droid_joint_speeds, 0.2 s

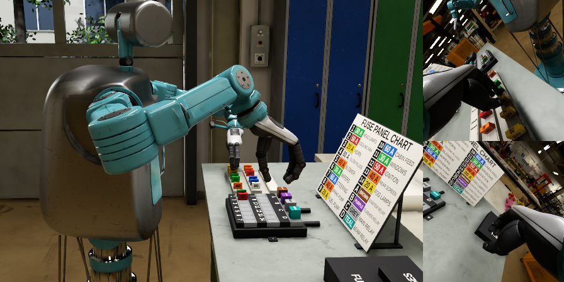R joints 119 84 -94 133 -104 77 -129, 417 -327 245, 0 0 -100, 100 1 0, 27, tips 15 26 124, 21 68 126, 4 68 125. L joints 50 77 -57 89 129 -73 -92, 395 369 61, 1 -17 -98, -1 98 -17, 14, tips 15 -32 125, 21 -61 125, 4 -61 125. Torso joints 318. Base. Camera 219 -1284 559, 6 97 -24, 100 -6 1

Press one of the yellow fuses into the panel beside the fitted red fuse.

[0.00, 0.00, 0.00, 0.00, 0.00, 0.00, 0.00, 0.72, 0.000, 0.000, 0.000, 0.000, 0.000, 0.000, 0.000, 0.000, 0.000, -0.03, -0.02, -0.01, -0.02, -0.01, 0.03, -0.03, 0.85, 0.000, 0.000, 0.000, 0.000, 0.000, 0.000, 0.000, 0.000, 0.000, 0.000, 0.000, 0.000, 0.00]
